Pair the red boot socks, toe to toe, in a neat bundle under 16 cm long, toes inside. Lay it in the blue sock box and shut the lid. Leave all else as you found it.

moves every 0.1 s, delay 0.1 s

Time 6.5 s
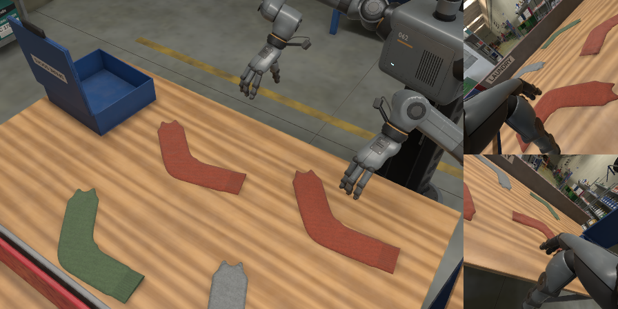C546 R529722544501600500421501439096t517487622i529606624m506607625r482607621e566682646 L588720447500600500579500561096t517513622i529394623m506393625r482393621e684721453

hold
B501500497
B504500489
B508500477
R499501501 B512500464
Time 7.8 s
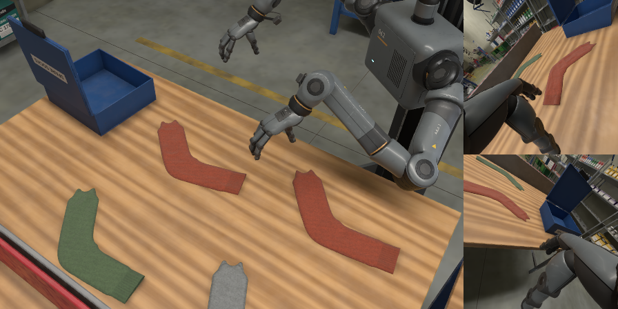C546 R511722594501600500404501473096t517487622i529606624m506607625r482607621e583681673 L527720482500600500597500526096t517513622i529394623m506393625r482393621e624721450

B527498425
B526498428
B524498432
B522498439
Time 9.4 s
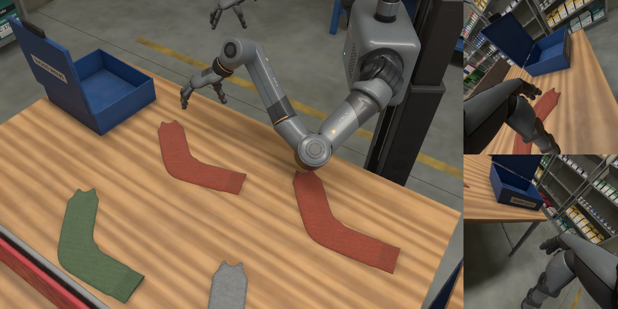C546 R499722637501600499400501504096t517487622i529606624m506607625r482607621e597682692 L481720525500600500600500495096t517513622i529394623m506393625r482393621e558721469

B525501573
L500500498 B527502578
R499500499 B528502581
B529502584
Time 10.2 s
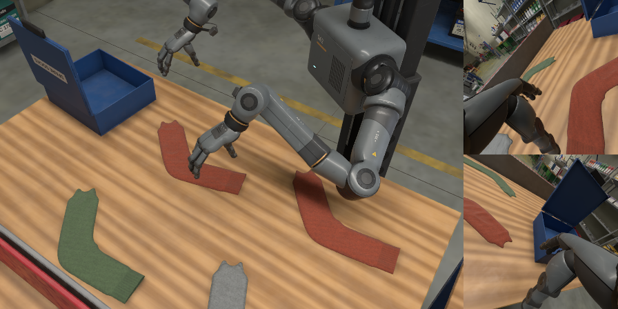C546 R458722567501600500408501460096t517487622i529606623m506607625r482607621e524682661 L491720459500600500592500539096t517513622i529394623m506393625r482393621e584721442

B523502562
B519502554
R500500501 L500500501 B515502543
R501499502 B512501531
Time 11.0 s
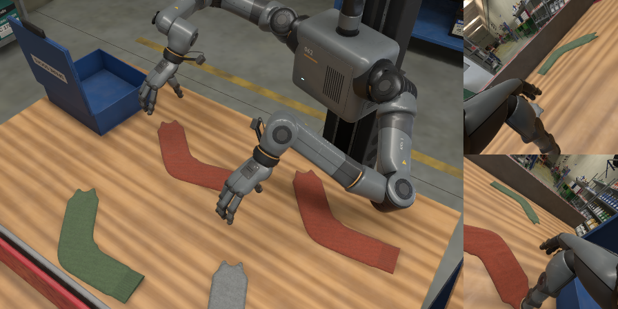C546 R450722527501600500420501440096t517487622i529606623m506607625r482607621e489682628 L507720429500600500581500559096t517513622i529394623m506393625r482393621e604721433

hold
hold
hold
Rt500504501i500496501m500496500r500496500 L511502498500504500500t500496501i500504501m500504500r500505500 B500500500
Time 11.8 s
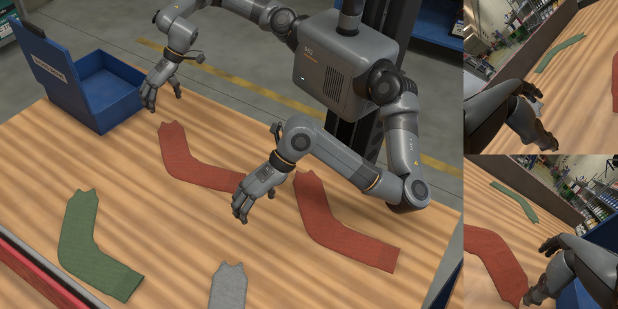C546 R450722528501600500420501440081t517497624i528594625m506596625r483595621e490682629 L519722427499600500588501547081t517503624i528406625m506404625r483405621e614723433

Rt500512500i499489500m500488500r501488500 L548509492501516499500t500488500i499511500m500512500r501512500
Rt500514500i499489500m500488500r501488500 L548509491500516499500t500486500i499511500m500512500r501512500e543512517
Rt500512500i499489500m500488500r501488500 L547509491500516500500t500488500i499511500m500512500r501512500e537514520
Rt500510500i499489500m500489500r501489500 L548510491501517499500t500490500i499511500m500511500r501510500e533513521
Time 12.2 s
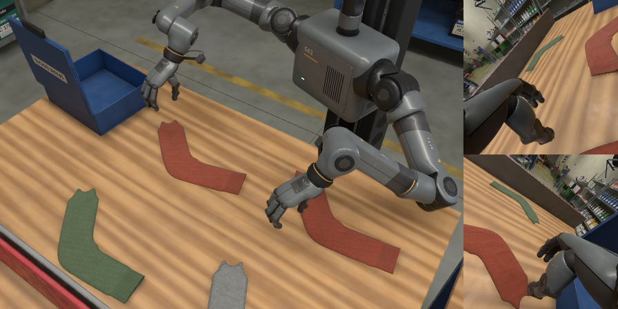C546 R450722527501600500420501440051t517513624i527580625m506580625r484580621e490682629 L540726423499600500597501524050t517487624i527420625m506420625r484420621e635727438

Rt500507500i500495500m500495500r500495500 L548510491501517499500t500493500i500505500m500505500r500505500e528511521
Rt500502500i500497500m500496500r500497500 L548509491500516499500t500498500i500503500m500504500r500503500e524511521
Rt500503500m500498500 L548509491500516499500t500497500m500502500
Rt500505499i500495499m500497499 L548510491501517499500t500495499i500505499m500503499
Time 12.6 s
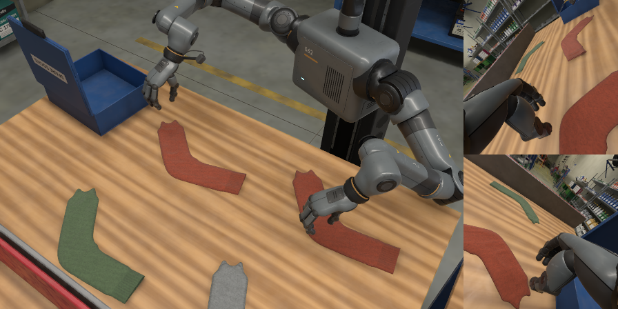C546 R450722527501600500420501440035t517521624i526572625m506572625r485572621e490682629 L561730419499600499600501499035t517479624i526428625m506428625r485428621e649733448

Rt500501500i500499500m500499500 L548510490501517499500t500499500i500501500m500501500
L548510490501516499500e522493513
Rt500499500m500501500 L548510491501516499500t500501500m500499500e529483512
L548510491501516499500e531475510
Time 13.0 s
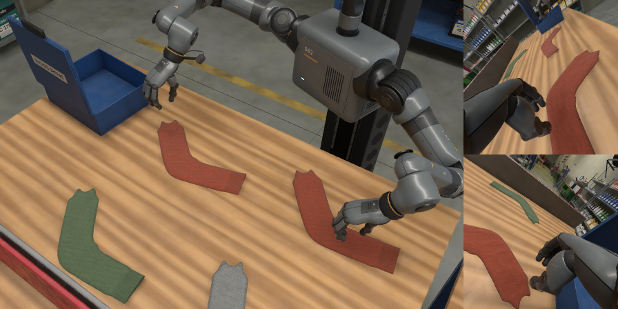C546 R450722527501600500420501440032t517522624i526570625m506571625r485572621e490682629 L581734414499600500597501474032t517478624i526430625m506430625r485429621e658734455

L545509491500515499500e530471509
L536507493500512499500e522476507
L525505495500509499500e511487504
L513502497500505500500e504495501
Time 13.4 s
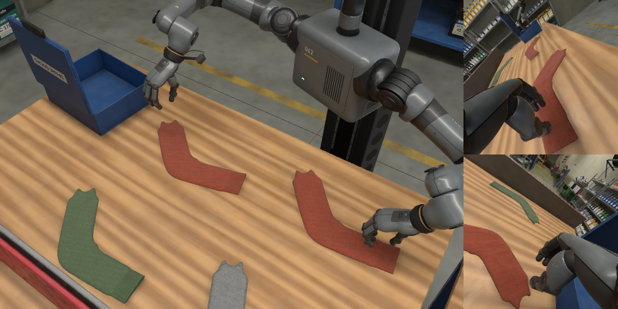C546 R451722527501600500420501440032t517523623i526571625m506571624r485572621e490682629 L599738411500600500589500455032t517477623i526429625m506429624r485429621e670723460

hold
hold
hold
R501500499
R504501496498500498500
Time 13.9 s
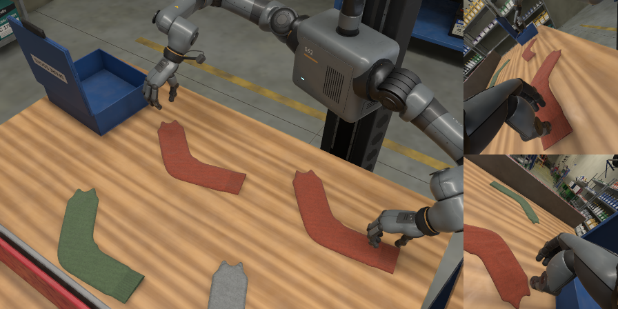C546 R450722527501600500420501440032t517523623i526571625m506571624r485572621e490682629 L601738410500600500588500452032t517477623i526429625m506429624r485429621e671722460

R509502489494501495500
R516503481491501491500e497503497
R523504473487502487500e496503495
R531503466484503482500e494507492
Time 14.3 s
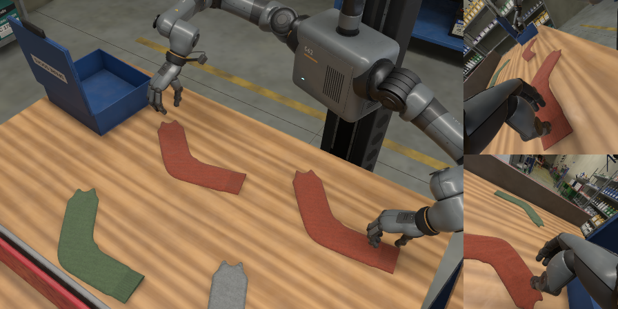C546 R456723521511599490419503441032t517523623i526571625m506571624r485572621e489683628 L601738410500600500588500452032t517477623i526429625m506429624r485429621e671722460

R537500462481505477500e494509492
R542495458479506472500e493508489
R547490455478508466500e492511487
R549484454478510460500e492512485
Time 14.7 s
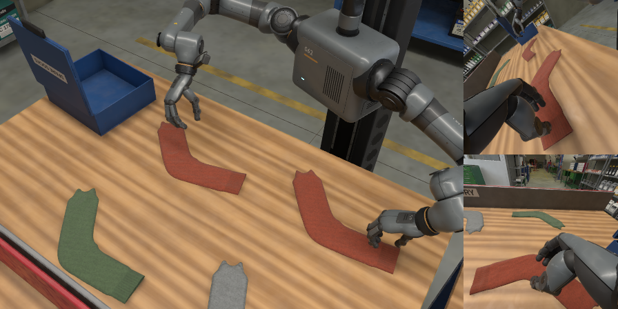C546 R474721502543581461418517445032t517523623i526571625m506571624r485572621e486686624 L601738410500600500588500453032t517477623i526429625m506429624r485429621e671722460

R548478455479512454500e491513484
R545473457482515448500e491515480
R539471459485516443500e491514478
R529472461488517438500e492514477
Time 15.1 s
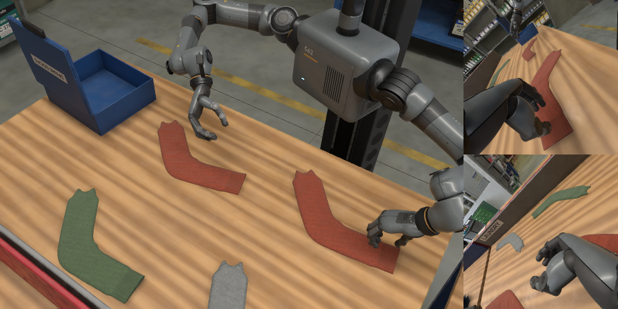C546 R495709481570522432434557450032t517523623i526571625m506571624r485572621e482692616 L601738410500600500588500453032t517477623i526429625m506429624r485429621e671722460

R519477463493519434500e493516476 L500500500
R510487465499520431500e494516472
R503501467503521428500e495515471
R498516469507522428500
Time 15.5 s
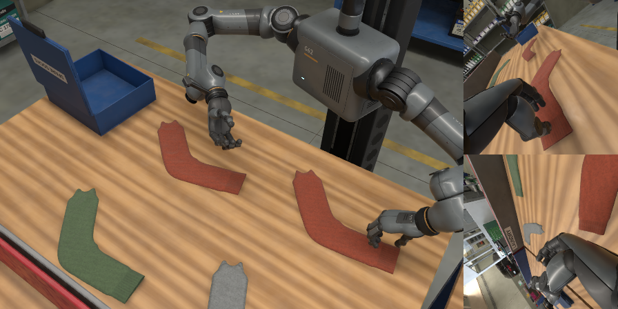C546 R501699464534459416499590456032t517523623i526571625m506571624r485572621e478698605 L601738410500600500588500453032t517477623i526429625m506429624r485429621e671722460

R498531472511522429500
R502540476514523430500
R510542481515524433500
R519537486514524437500
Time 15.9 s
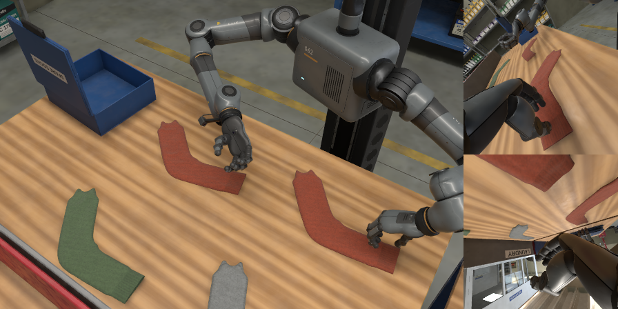C546 R499713452462477410569558456032t517523623i526571625m506571624r485572621e477703592 L601738410500600500588500453032t517477623i526429625m506429624r485429621e671722460

R528528491513524439500e504511467
R537518495513523443500e505507466
R544511500513522447500e507508467
R548508505513521452500e509510469
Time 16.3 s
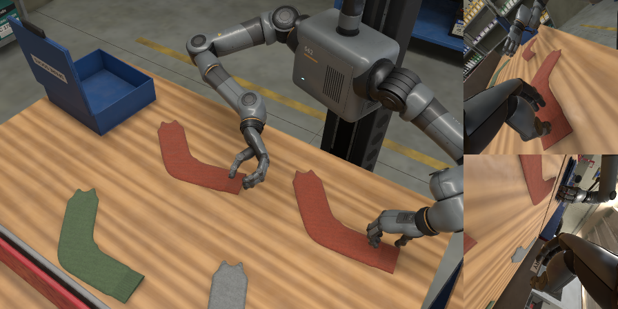C546 R511726449440541431575499434032t517523623i526571625m506571624r485571621e478708578 L601738410500600500588500453032t517477623i526429625m506429624r485429621e671722460

R549507510514520457500e510509471
R549507515515519462500e510506473
R547506518516517467500e510505476
R544504520516516472500e511505477
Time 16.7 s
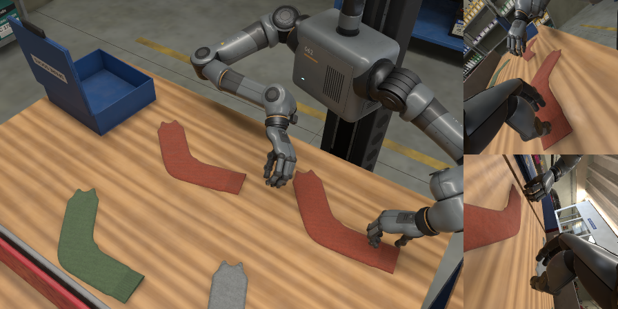C546 R534731455464585461543478413032t517523623i526571625m506571624r485571621e482712565 L601738410500600500588500453032t517477623i526429625m506429624r485429621e671722460

R540502521515514477500e510504480
R535501521514512481500e510503482
R530501520513510485500e509503485
R524500518511508489500e509502487
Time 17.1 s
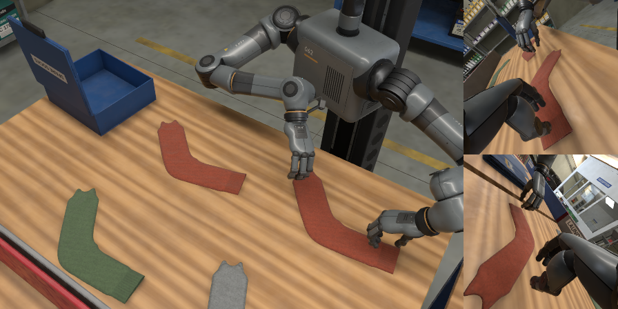C546 R551733465489598486518488402032t517523623i526571625m506571624r485571621e487714556 L601738410500600500588500453032t517477623i526429625m506429624r485429621e671722460

R519500515509507492500e506500490
R513500511507505495500e505501492
R508499507504503497500e503501495
R504499504
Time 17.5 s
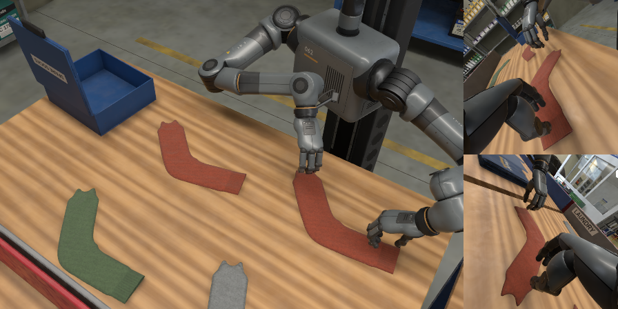C546 R559733472499600499508499400032t517523623i526571625m506571624r485571621e490715551 L601738410500600500588500453032t517477623i526429625m506429624r485429621e671722460

hold
R500500500
hold
hold
R500510500501500500500 L501505500
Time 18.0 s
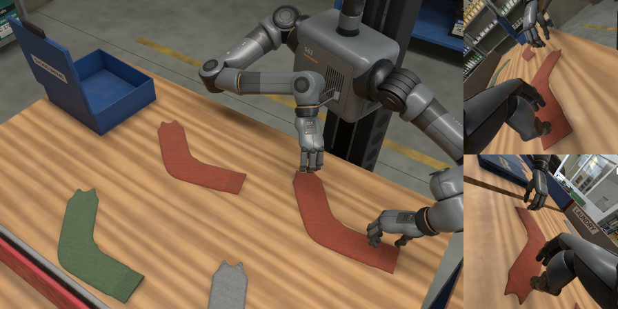C546 R560733472500600500508500400032t517523623i526571625m506571624r485571621e490715551 L601738410500600500588500453032t517477623i526429625m506429624r485429621e671722460

R500520500 L501511500500500499500
R500526500 L502515500
R500529500 L502517500501501500500
R500525500 L501516500
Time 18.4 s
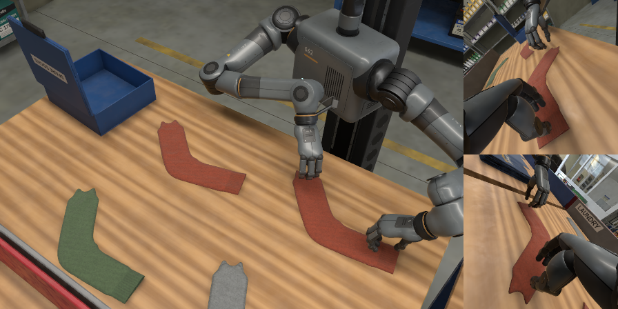C546 R560741472500600501508501400032t517523623i526571625m506571624r485572621e490718552 L601743410500600500588500452032t517477623i526429625m506429624r485429621e671723461

R500519500500499500500 L500515500
R500516501 L500515501
R500514501 L500513501
R499508500 L500507500
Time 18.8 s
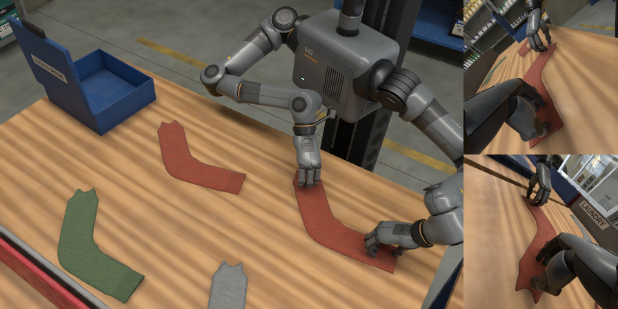C546 R560750472500600501509501400032t517523623i526571625m506571624r485572621e491722555 L601750410500600501588500452032t517477623i526429625m506429624r485429621e671726463

L500503500
Lm500500501
Lt499500500i500499500
R500500500
hold
L501503500500500499500
R500502499 Lt500500501m500499501
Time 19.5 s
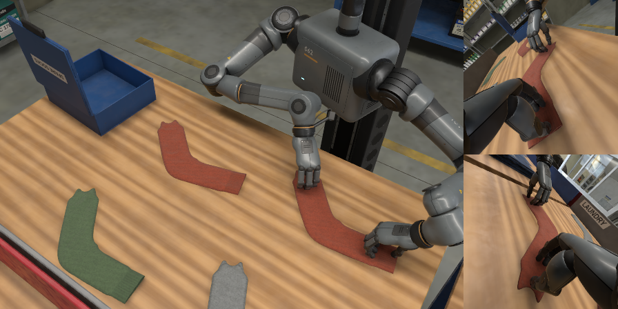C546 R560751472500600500509500400032t517523623i526571625m506571624r485571621e491723556 L601750410500600500588500452032t517478623i526430624m506430624r485429621e671726463

R500504499
R500504499 Li500498501m500498501
R500504500 Li500498500
Ri500501500m500500501
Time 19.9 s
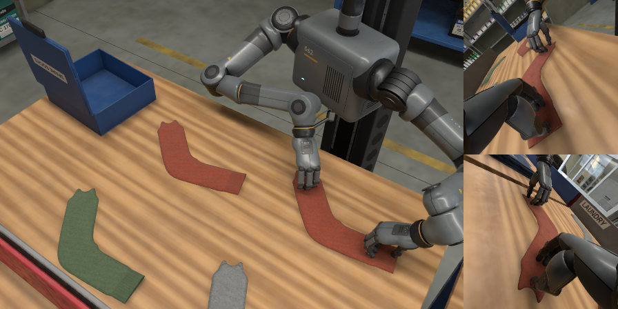C546 R560752472500600500509500400032t517522623i526570625m506571624r485571621e491723556 L601750410500600500588500452031t517477624i526429625m506429625r485429621e671726463

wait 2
R500504498t500504500i500496500m500495500r500494500 L499504500t500493499i500504500m500505500r500505500
R500504497 L498503501
R500504497t500504500i500496500m500495500r501494500 L497503501i500504500m500505500r500505500
R500504497t500504500i500496500m500495500r501494500 L497503501t500496500i500504500m500505500r500505500
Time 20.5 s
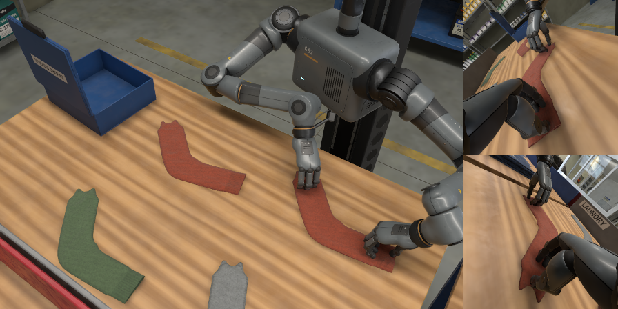C546 R560752472500600500509500400026t517525623i525568624m506567624r486567621e491723556 L601750411500600500588500452025t516473624i525431624m506433624r486432621e671726463

R500504497i500496500m500495500r501494500 L498503501i500504500m500504500r500505500
R500504497t500504500i500496500m500495500r501494500 L498503501t500497500i500503500m500504500r500505500
R500504497t500504500i500496500m500495500r501494500 L497503501t500496500i500504500m500504500r500505500
R500504497t500504500i500496500m500495500r501494500 L497503501t501495500m500504500r500505500
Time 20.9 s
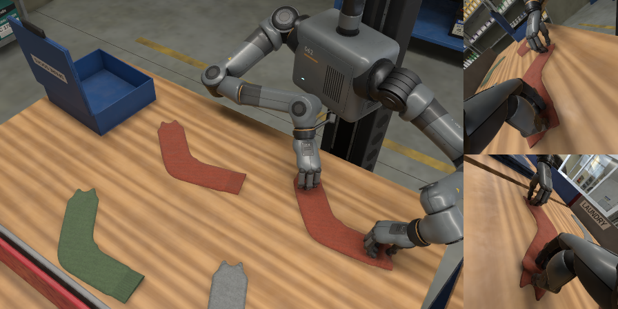C546 R560752470500600500509500400018t517528623i525563624m506562624r486560621e491723555 L600750411500600500588500452017t516470624i525436624m506438624r486438621e671726463

R500504497t500504500i500496500m500495500r501494500 L497503501t501495500i500503500m500504500r500506500
R500504496t500505500i500496500m500495500r501494499 L497503501t501495500i500503501m500504501r501506500
R500504496t500505500i500496500m500495500r501494499 L497503501t500495500i500503501m500504501r501506500
R499504497t500505500i500497500m500495500 L497503501t500494500i500504500m500505500r501506500
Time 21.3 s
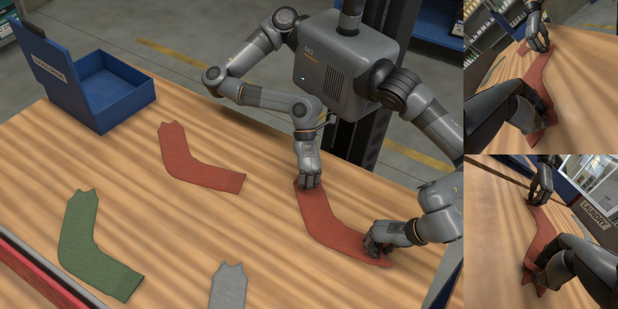C546 R560752469500600500509500400008t517532624i524557624m506555624r487552621e492723554 L599750412501600500588500452007t517465624i525441624m506443624r487445621e671726463

R499504498t500505500i500497500m500495500r500497500 Lt500494500i500505500m500505500r500505500
Rt500506500i500497501m500495500 Lt500493499i500505500m500505500
Rt500506500i500497501m500496500 Lt501498499i499506500m500506500
Ri500495500m500499500 Li499507499m500501499
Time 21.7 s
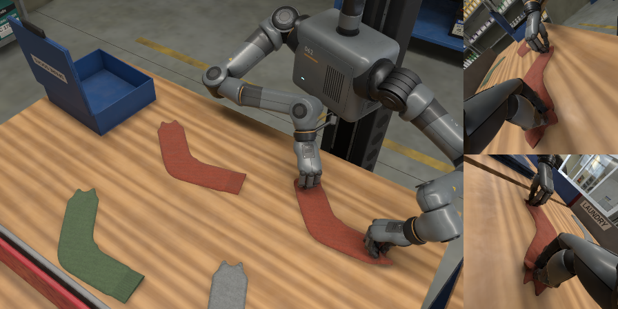C546 R561752468500600500509500400000t517536624i524553625m506551625r487548621e492723553 L598750412500600500588500452000t516463625i524445625m506447625r487451621e671726463

Rt501511497i500495498m500496498 Lt501487497i500505498m500503498
Rt503526490i499486494m500491496 Lt503472490i499512494m500507496
Rt505538481i498479490m500487494 Lt506460481i498519490m500511494
Rt506541478i498477489m500486493 Lt507459477i498523488m500513493
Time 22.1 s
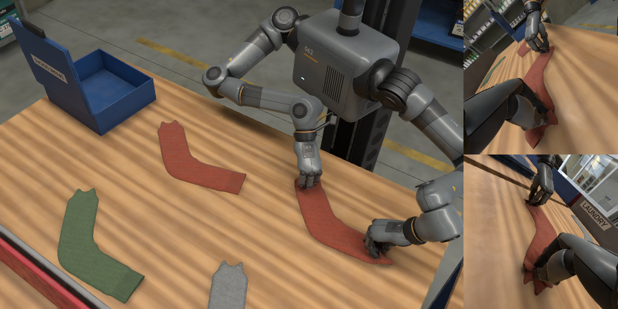C546 R561751468500600500509500400000t517538625i524551625m506550625r487547621e492722553 L598750412500600500588500452000t516462625i524447625m506448625r487452621e671726463

Ri498477488 Lt507460478
R499504500 L500502499
R497495501 L498494500
R495484502 L496482502
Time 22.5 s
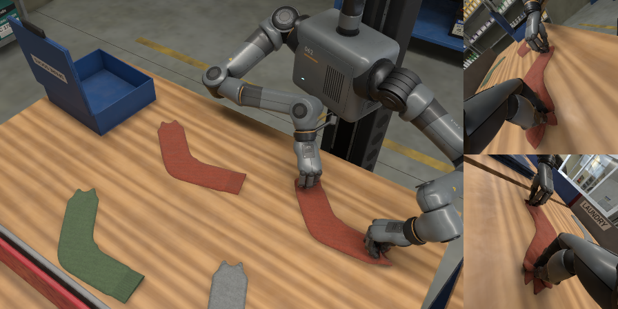C546 R560751468500600500509500400000t515540624i524550625m506550626r487547621e492722553 L598750412500600500588500452000t515460624i524447625m506448625r487452621e671726463

R494471503m500486492 L494470503
R494465504 L493465504
R496476503 L495477503
R499491501 L498492501
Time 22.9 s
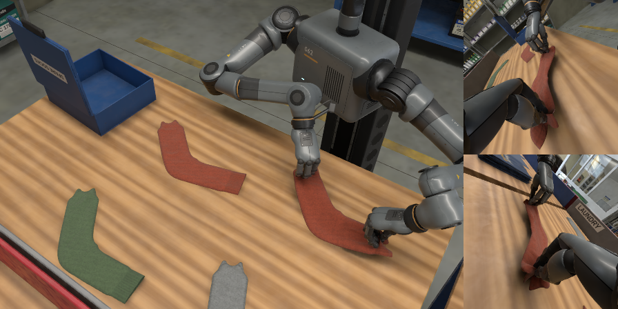C546 R558739469500600500508500400000t515541624i524550625m506550626r487547621e490718553 L595738414501600500588500452000t515459624i524447625m506448625r487452621e670723459

hold
hold
L500500500
hold
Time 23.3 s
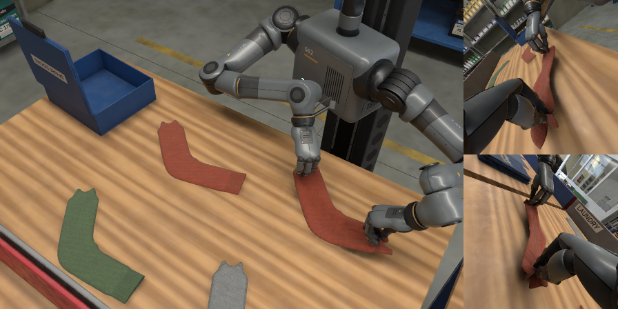C546 R558738469500600501509501400000t514542623i524550625m506551627r487547621e490717552 L595737414501600500588500452000t515459624i524447625m506448625r487452621e669723458

hold
R491492505 L492492504
R482482512 L483483509
R472473518e484488521 L475475514e495488487
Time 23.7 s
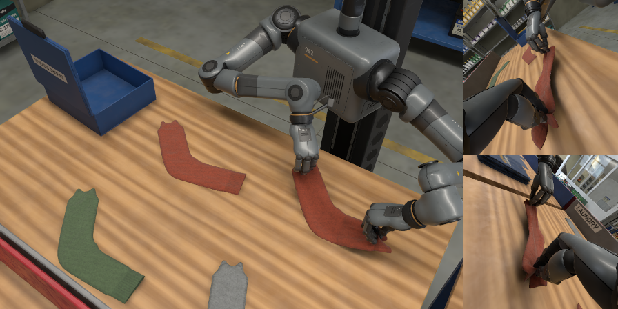C546 R555736471500600501509501400000t513542623i524550625m506552627r487547621e489717553 L593735415501600501588500452000t515459624i524447625m506448625r487452621e669722458

R465470521 L469472517e493485484
R460473522 L463475519500499501500e490484482
R456480523501499500500t509535480 L459481520500498501500
R453488522501498500500 L457489522500498500500
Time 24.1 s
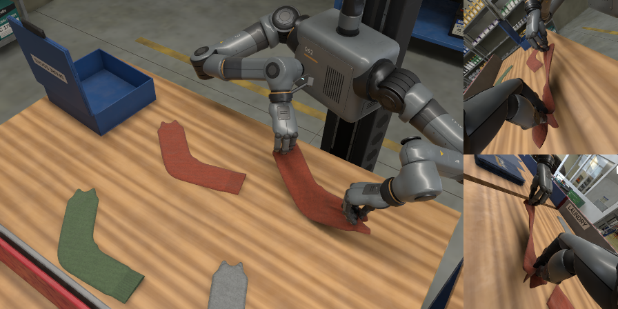C546 R540724480500600500509500400000t513543623i524550624m506552627r487547621e482713565 L579724422501600500588500453000t515459624i524447625m506448625r487452621e666716451

R451495521500498501500 L455495523500498500500
R450499521500498501500 L454499523500498501500
R450500521501498500500 L454500523500497502500
R450500521501498500500 L454500523e480473482
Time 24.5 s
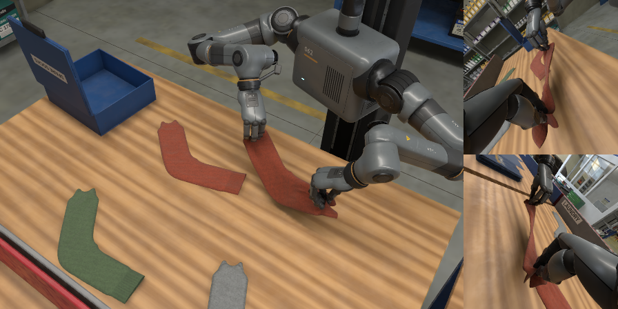C546 R518722490500600500512500401000t513544623i524549624m506553627r487547621e479712585 L559722433501600500589499455000t515459624i524447625m506448625r487452621e659708443

R450500521500498500500 L454500523500498501500
R450501520500497500500 L454500523500497501500
R450501520 L453500523500497501500
R450500520501498501500 L453501523500498502500
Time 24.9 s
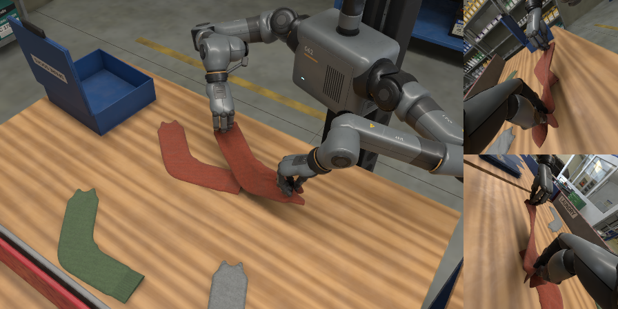C546 R496722499500600500516500401000t513544623i524549624m506553627r487547621e480712602 L540722443502600500591499459000t515459624i524447625m506448625r487452621e648696434

R450500521501498501500 L452501523500498502500
R450500521501498500500 L452500524499498501500
R450500521500498500500 L452500525499498501500
R450500521500497500500 L453500525500497501500
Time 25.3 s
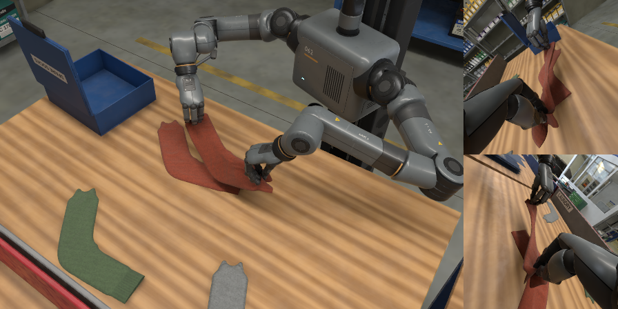C546 R474722508500600500519500402000t513544622i524549624m506553627r487547621e482710611 L519722454501600500592499462000t515459624i524447625m506448625r487452621e627701428

R451501520 L454501524
R455507518501498501500 L456507523499498501500
R461514517500498501500 L459516522
R473525514 L468526520
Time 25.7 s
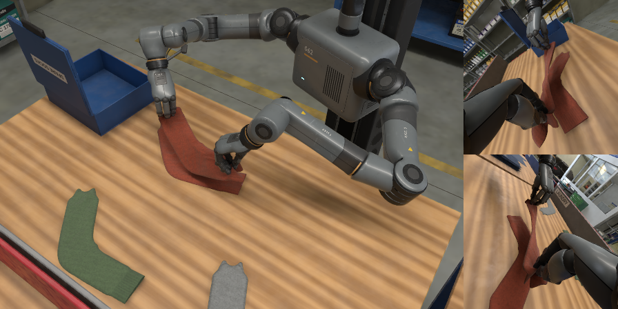C546 R454724517500600500522500402000t513544622i524549624m506553627r487547621e483709613 L500724464501600500594499465000t515459624i524447625m506448625r487452621e605705428

R485533511 L479533518
R498533510 L493535517
R508531512 L505533516
R513528513 L512528515
